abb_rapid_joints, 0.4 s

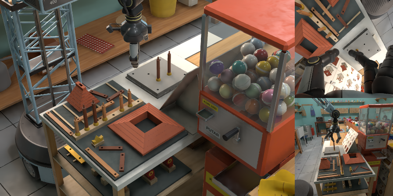R joints 29 40 33 103 -24 48 -118, 709 -39 1055, -4 5 -100, -68 73 6, 28, tips 0 -27 176, 30 125 157, 0 25 178, -30 125 157. Torso joints 622. Camera 1872 -1013 2041, -59 52 -62, 68 74 -2
MoveAbsJ [28.8,39.5,33.0,103.0,-24.4,47.6,-117.7], vmax, fine, tool0;
g_MoveTo 27.9;
Set_thumb [0.0,-26.6,175.8];
Set_index [30.3,125.0,156.5];
Set_middle [0.0,24.6,177.7];
Set_ring [-30.3,125.0,156.5];
Set_torso [621.7];

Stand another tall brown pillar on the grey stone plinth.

MoveAbsJ [36.5,42.4,32.1,97.8,-25.3,50.7,-127.2], vmax, fine, tool0;
g_MoveTo 28.0;
Set_thumb [0.0,-26.1,175.7];
Set_middle [0.0,24.7,177.7];
